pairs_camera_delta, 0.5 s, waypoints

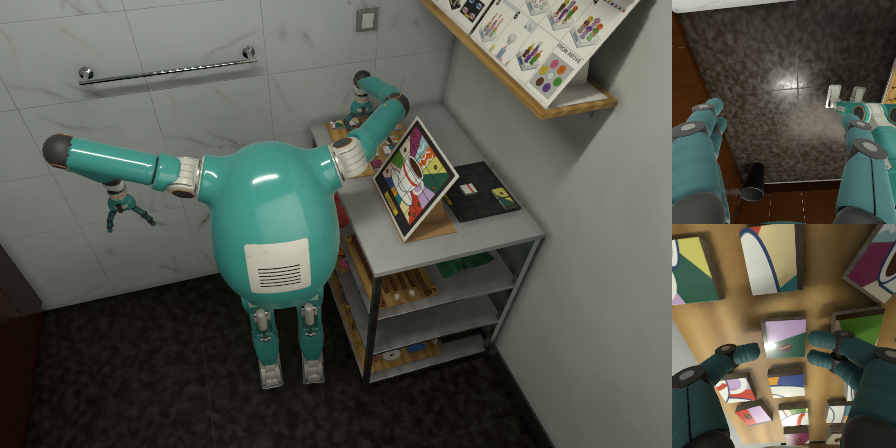R 101 -397 2076, -1 69 72, 98 -14 15, 47, tips 0 -33 129, 12 31 130, -12 31 131. L -744 3 1787, -1 69 72, 99 -10 11, 126, tips 0 75 145, 12 -74 147, -12 -74 147. Base. Camera 2109, 1 -69 -72

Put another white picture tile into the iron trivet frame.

R: position x=+0 y=+8 z=+9 grip=+1 thumb thumb_x=+0 thumb_y=+0 thumb_z=+0 index index_x=+0 index_y=+0 index_z=+0 middle middle_x=+0 middle_y=+0 middle_z=+0 | L: position x=+0 y=+0 z=+0 | base forward=+0 left=+0 turn_left=+0.0
